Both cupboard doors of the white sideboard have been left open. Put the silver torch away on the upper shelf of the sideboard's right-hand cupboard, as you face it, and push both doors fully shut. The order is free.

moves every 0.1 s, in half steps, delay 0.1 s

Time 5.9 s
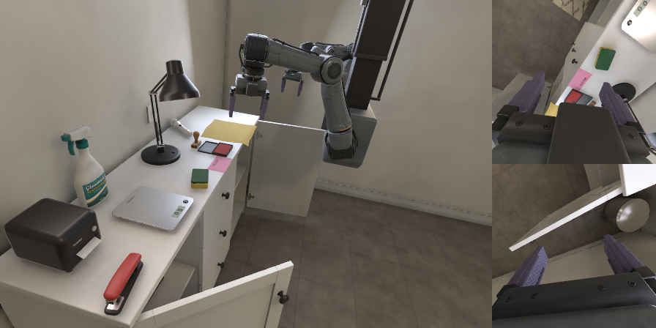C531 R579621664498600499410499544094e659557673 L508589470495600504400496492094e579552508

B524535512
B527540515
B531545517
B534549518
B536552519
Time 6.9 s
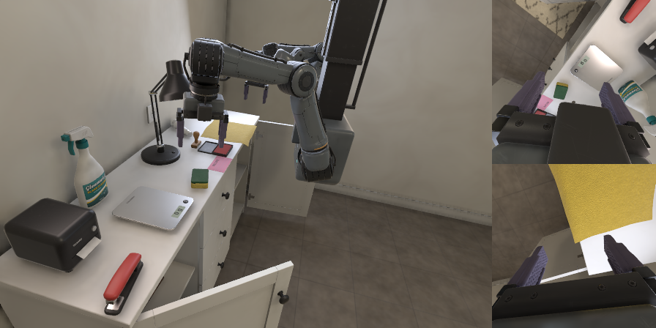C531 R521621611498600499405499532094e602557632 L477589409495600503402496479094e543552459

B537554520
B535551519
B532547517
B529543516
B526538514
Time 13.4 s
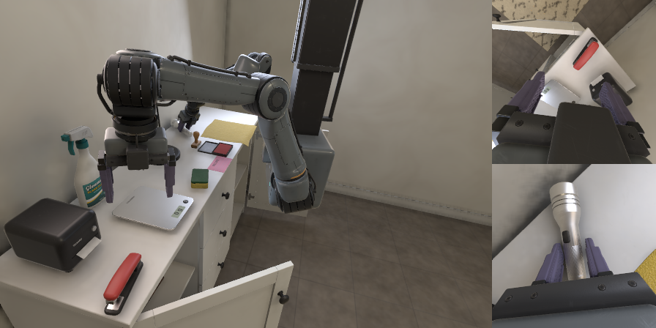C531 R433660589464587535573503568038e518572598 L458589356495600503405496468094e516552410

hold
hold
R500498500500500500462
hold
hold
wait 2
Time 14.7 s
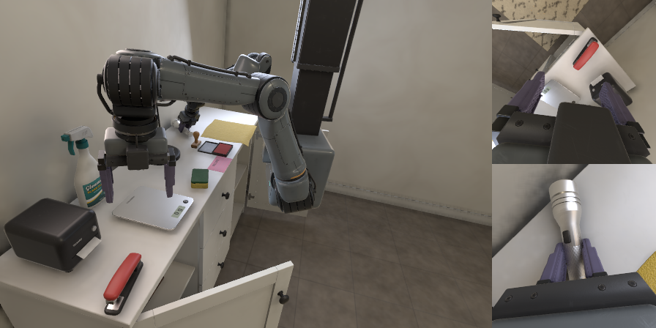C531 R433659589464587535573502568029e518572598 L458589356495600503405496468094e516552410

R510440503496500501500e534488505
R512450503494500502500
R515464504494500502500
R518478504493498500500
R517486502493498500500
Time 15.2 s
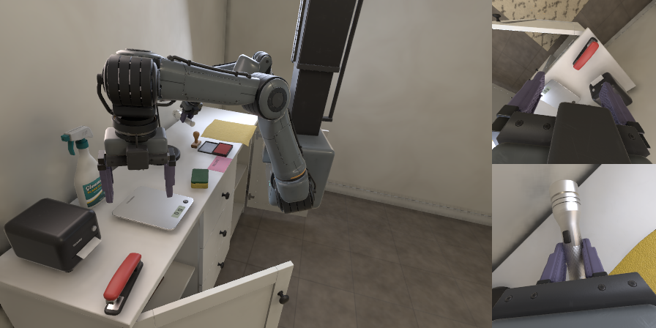C531 R436646590463588531573506568029e526570600 L458589356495600503405496468094e516552410

hold
R503498500
hold
hold
hold
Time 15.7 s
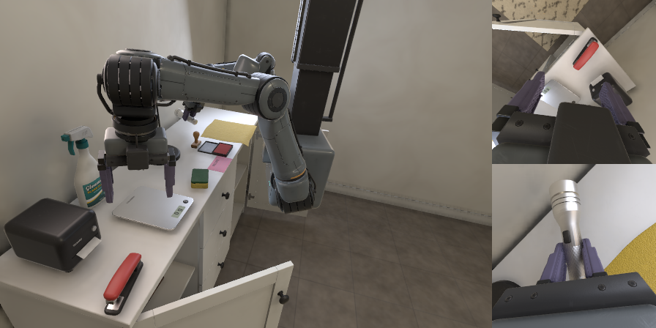C531 R438645591463589528572509569029e530571602 L458589356495600503405496468094e516552410

hold
R498498501
R500498503
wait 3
B497499498
B488497491
B476494481
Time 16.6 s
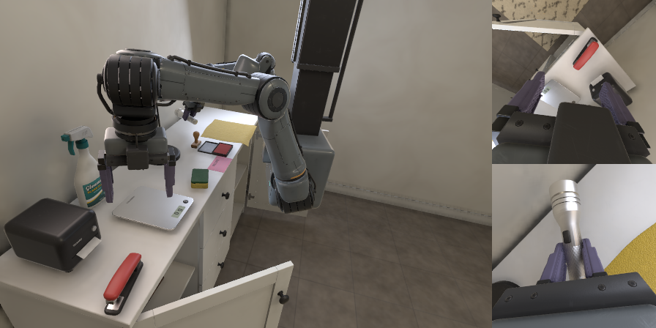C531 R439644591463589528572509568029e530572603 L458589356494600503405496468094e517552410

B464491472
R505500504501500502500 B453489465
B445488459
B441487455
B439487453
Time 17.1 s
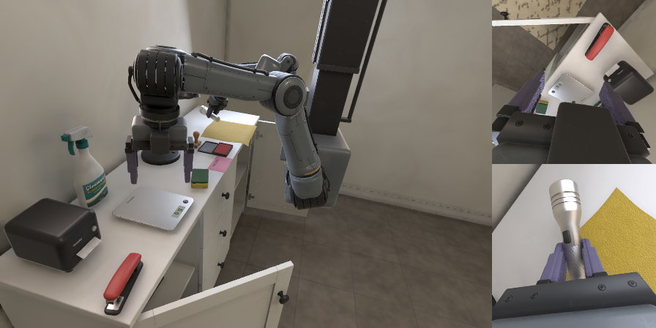C531 R478644611467588533581509559029e576572611 L467589375495600503402496480094e534552422

B440487454
B444488458
B451489463
B460491469
B471493477
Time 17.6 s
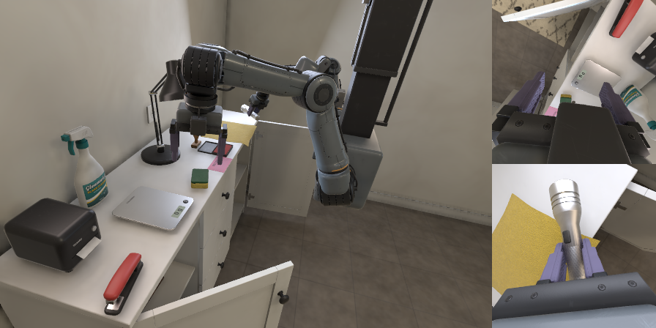C531 R527645627472589537588509546029e618572613 L481589395496600504400496495094e551552431

B484496487
hold
hold
hold
hold
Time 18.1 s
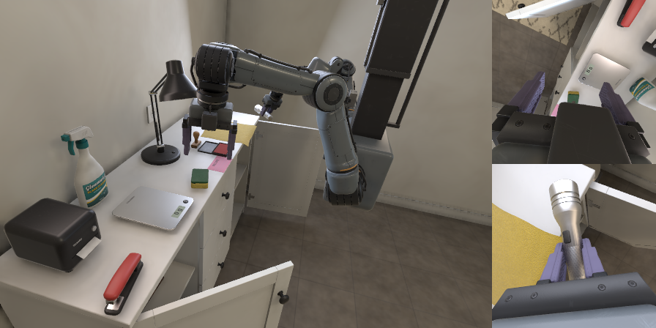C531 R541644630473588538590509542029e632572612 L484589401496600504400496500094e557552433

hold
R500498500
hold
hold
R519520498493500500500
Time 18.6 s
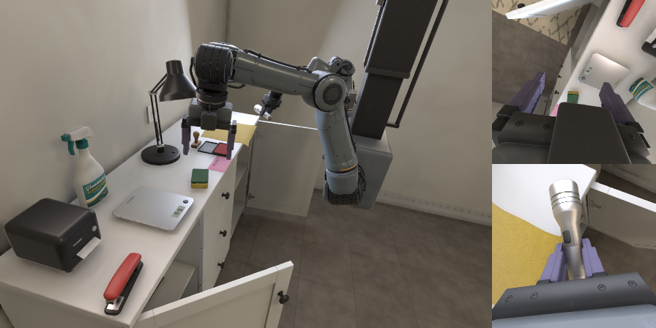C531 R541644630474588538590509542029e632572612 L485589401496600504400496500094e557552433

R536542498486500501500
R548566501480498503500
R548582504476496505500e565576546
R533596508480494510500e561582542
R516600511486494515500e553598540
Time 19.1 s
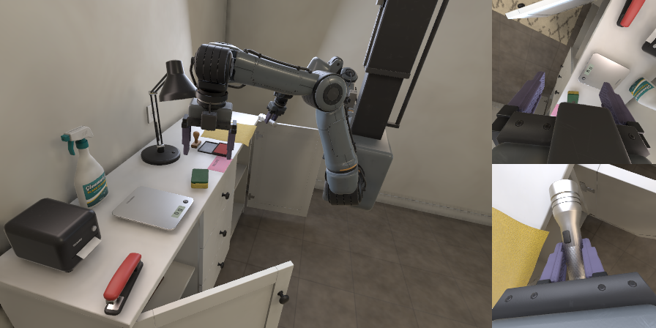C531 R551658630471593525589517541029e643584621 L485589401496600504400496500094e557552433

R493600518494494519500e540612540
R472596523502492523500e531616534
R455590526510492527500e515598524
R444586529516494528500e508590517
R440582533516494525500e500602513
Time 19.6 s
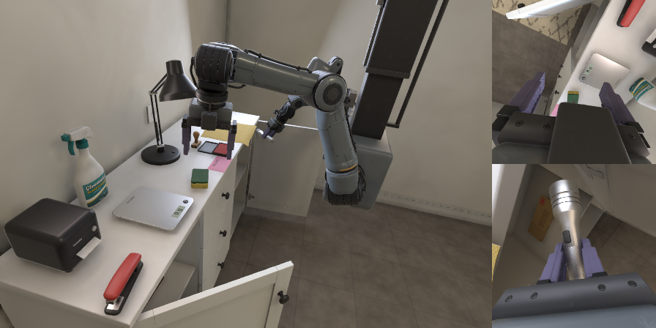C531 R547685635452586518581535547029e652613630 L485589401496600504400496500094e557552433

R437580532518492521500e492620506
R436578535519492516500e483634498
R439580536518492507500e473638488
R436576535517490500500
R438578537518490494500
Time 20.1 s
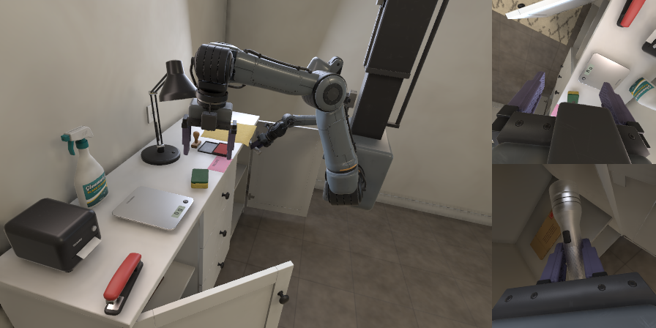C531 R530708644438574526571539559029e648647631 L485589401496600504400496500094e557552433

R439580538516488485500
R439578538516486478500
R438576537515486474500
R442574536512486473500
R453566530509488476500
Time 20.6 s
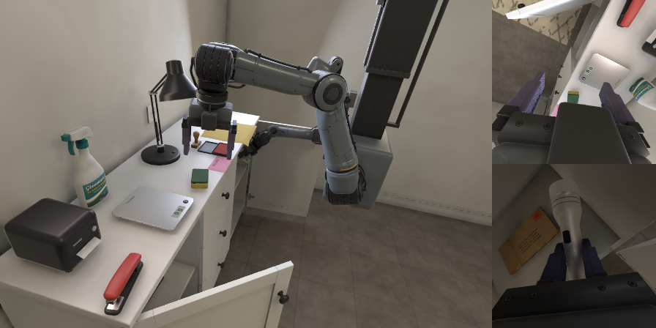C531 R513731652446579530567519572029e626670624 L485589401496600504400496500094e557551433

R463556528508490481500
R472546523506492485500
R480536520504494489500
R486530515502496493500
R491526512502498496500
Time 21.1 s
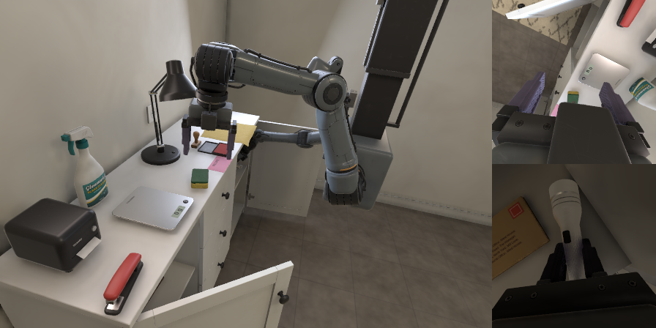C531 R502746658458586530561503579029e604672617 L485589401496600504400496500094e557551433

R494520509502500496500
R495514506
R494510505
R495508504
R498504501500500500500
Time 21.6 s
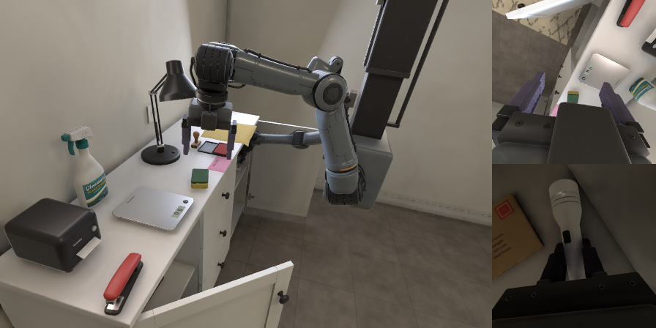C531 R500752660460587530561500579029e597672614 L485589401496600504400496500094e557551433

R500502500
hold
hold
R500502500500500500523
hold
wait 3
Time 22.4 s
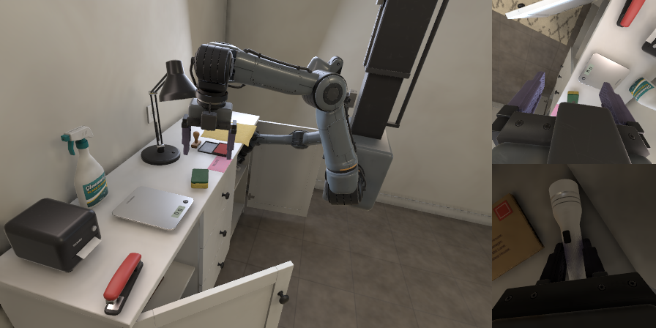C531 R500752660460587530561500580045e597672613 L485589401496600504400496500094e557551433

hold
hold
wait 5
R516484491
R533464480
R552446476503500500500
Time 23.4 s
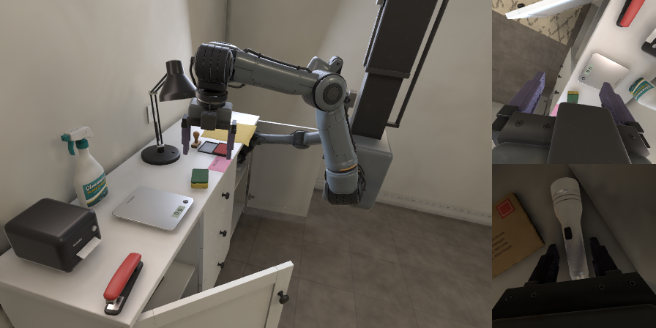C531 R502750658460586530561500580052e599673615 L484589401496600504400496500094e557551433

R564434472504500502500
R570428473505500506500
R571426474507500510500 L502502499499500498489
R573424478510500510500 L508512491495504494500
R574424482510500510496 L514526482492508486479
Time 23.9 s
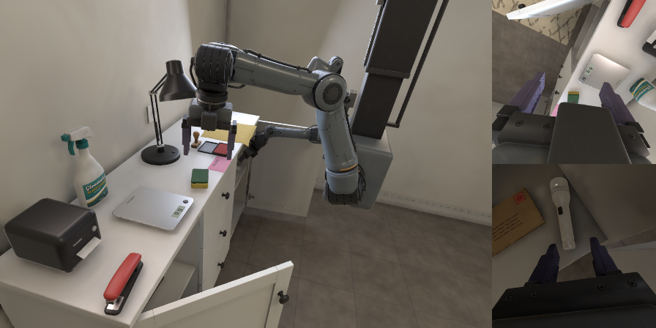C531 R522729651455581536561498579052e630664626 L485590400498600503400498501094e557552434

R571420484507500510500 L522542473487510480500
R566416488505500506488 L529554466484514475469
R563414490500500503500 L534560459482516473500
R561412492494500499493 L536564458483516470485
R557408492491500494500 L538570454484518472500e497504520
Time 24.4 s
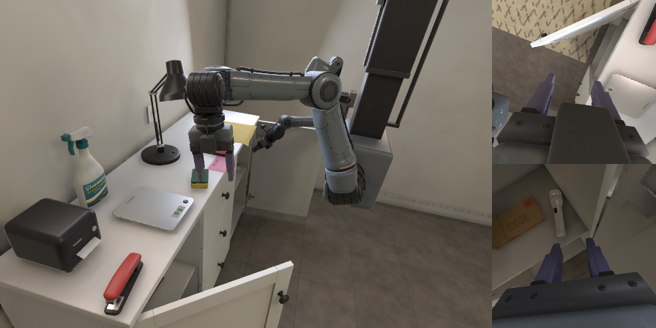C531 R538708647450578539561499579034e645646631 L493603392518598490402519511056e555552438

R554408495487498492492 L540578453485520474490e502502516
R552406496486498491500 L538582451485520476500e499502516
R553404500484498489492 L538586451486520481489e494504515
R554406505483500488500 L538588454490520487500e497504510
R557410510484500489493 L536590455494520495490e499502508
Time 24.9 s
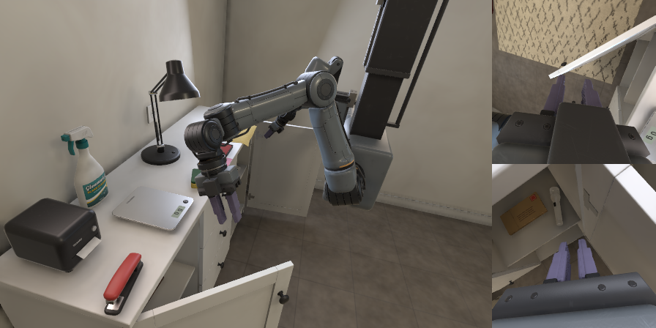C531 R554681646457586528560504580017e657616629 L504628377536589471414544526031e554554443

R561414522486500491500 L533592458495520504500e502500506
R565422536488500491496 L531594462498522511490e502500503
R566438555494502492500 L530596463500522517500e498502501
R564456569499502496495 L528594464501520524489e490506503
R564482579503502498500 L525594466502518529500e478510501
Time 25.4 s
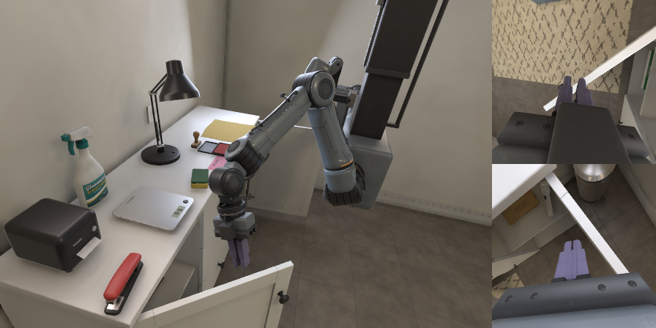C531 R572662658464591521561506579000e667601621 L513654366519591464416535541000e552555444

R564504582505504496500 L523594468502516533500e467518492
R560534573502504496500 L520588470504512535500e463520478
R550558557499502496500 L516574475504508535500e473514458
R538566534496500495500 L513556480503504530500e489502446
R524560515495500494500 L508540487504500525500
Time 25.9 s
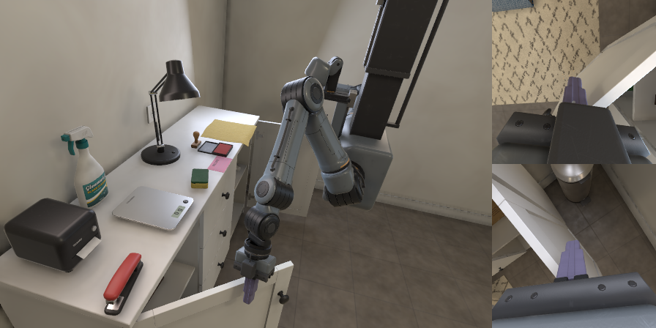C531 R587672675468592522562503578000e671600619 L518676359488593466414507550000e545559435

R514550505496500495500 L504528492503500518500
R508538501498500497500 L504520495504498512500e492506476
R504520499
L500502500500500503500
hold
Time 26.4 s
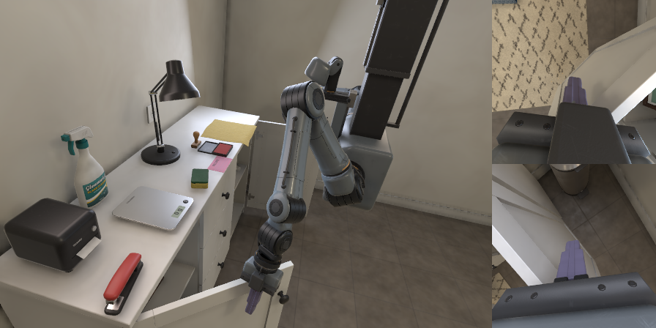C531 R589681676470593520562503578000e670602620 L519681358479592468413497549000e544559429

hold
R496498475500494497500 L488500521505504504500e496502511
R493498448499488496500 L476500548512508509500e496502521
R487500425499490498500 L466500571518510511500e507494520
R481500412499492506500 L459500586522512513500e515490514
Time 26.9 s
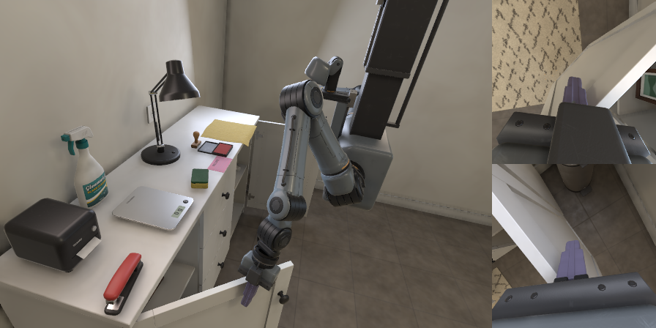C531 R588680669471594519558502581000e671601619 L516681364474593474415491552000e544559432

R472502399497492510500 L451498592524512515500e502500523
R464502405497494510500 L445498586522512513500
R453500410497492510500 L439502586524514515500
R445498416498492511500 L432500583525514516500
R437500420497492512500 L431500574523512518500e482512493
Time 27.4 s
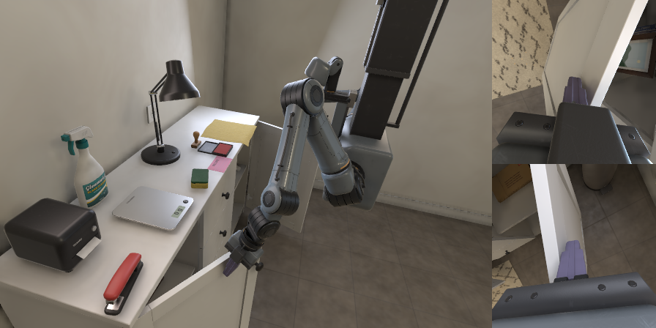C531 R576680641461591514551509585000e675601617 L499681391458591501426465557000e545559434

R429502426497492512500 L429498566522512516500e476518491
R422500433498492511500 L436500555521512514500
R417500439500492513500 L444500542518510514500
R413500447500492513500 L452500533514508512500
R413500457498492511500 L458498527513508510500
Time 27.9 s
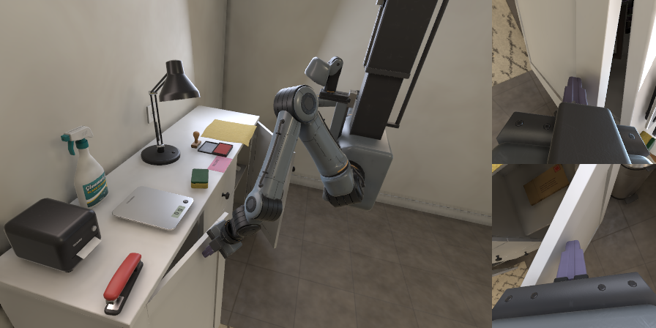C531 R555680623450586510544515589000e663615627 L483681405448583521437446556000e539563429

R418500471498494511500 L462500523510506510500
R427500480499494508500 L467500520509504508500
R438502487500496507500 L474500515508504507500
R446500491500496507500 L477500512506504505500e487512490
R455500496 L480500507506502505500e483514500
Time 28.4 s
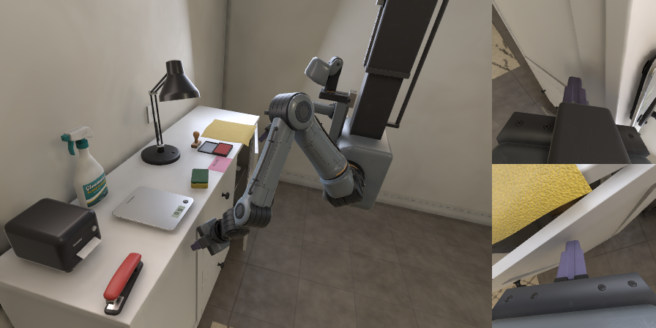C531 R537681618443582507538519590000e648632633 L474681410443577530444438554000e537565425

R462500499501498504500 L483500508505502504500e484514505
R467500500501498504500 L485500506502502503500
R473500500500498503500 L488500507502502503500
R477500500500498503500
R481500502
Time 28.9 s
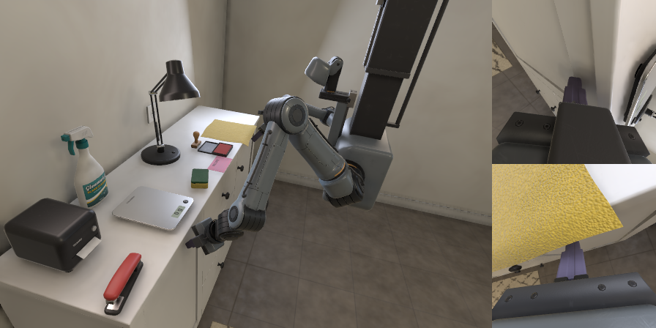C531 R527681617440580505535520591000e637642633 L470681412442574533447434553000e533568425

R484500502501500502500
R486500501
R491500502
hold
hold
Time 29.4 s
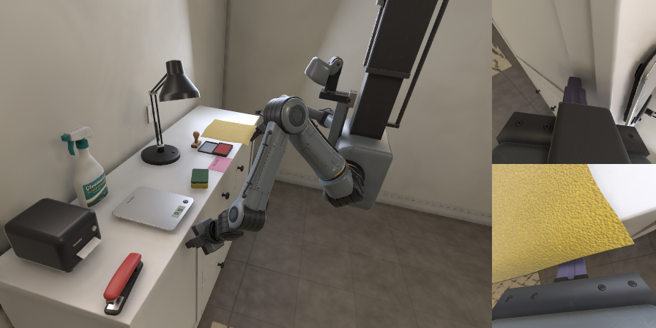C531 R525681618440579505535520591000e634643633 L470681412442574533447434553000e533568425

hold
hold
L496500501
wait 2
R521496494498500501540 L519496496501500502540
R546490488498500501540 L543492490501500502540
R564490485500500500540 L561490484500500500540
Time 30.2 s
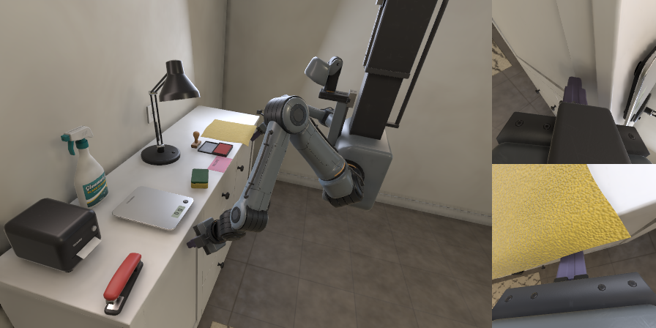C531 R529679617439579505535521591000e640639633 L475679411441574534447434553000e535567424

R562490483500498500540 L564490482499500498540
R552490486500498500540 L552490486500500500540e522482486
R540492490500500500540 L540492490500500500540e521486484
R531494492500500500540 L530494493500500500540
R522496493500500500539 L521496494500500500540
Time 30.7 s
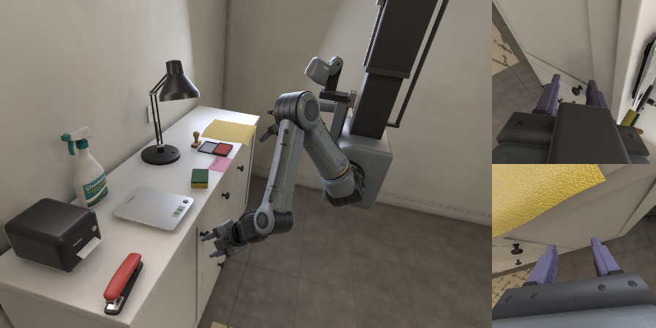C531 R542677613439579505535520592070e656622631 L488677407441574533447434553059e540563421

R512496496 L510498497500500500535
hold
L500500500
hold
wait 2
L502500499
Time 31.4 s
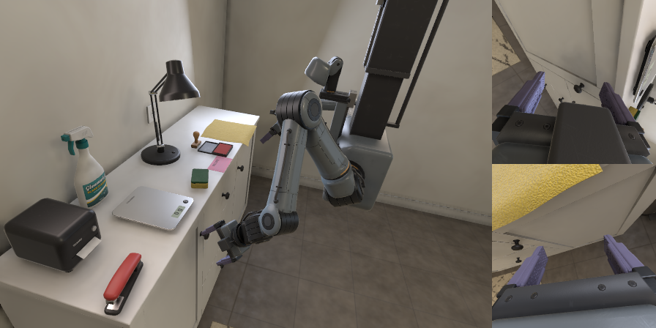C531 R544677613439579505534520592094e657620630 L489677407441574533447434553094e541563421

hold
hold
hold
hold
hold
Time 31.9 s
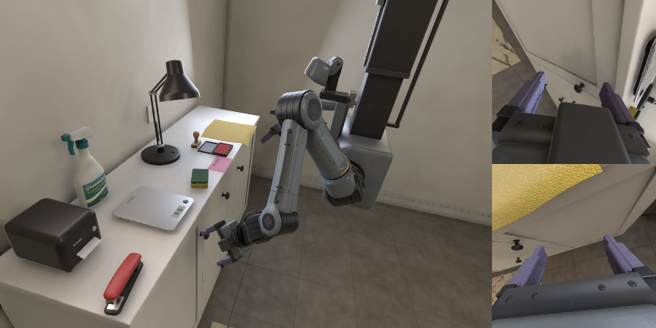C531 R544677613439579505534520592094e657620630 L490677407441574533447434553094e541563421

hold
hold
hold
hold
hold
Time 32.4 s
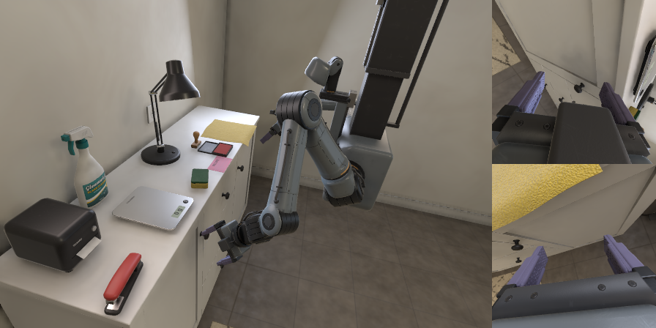C531 R544677613439579505534520592094e657620630 L490677407441574533447434553094e541563421

done
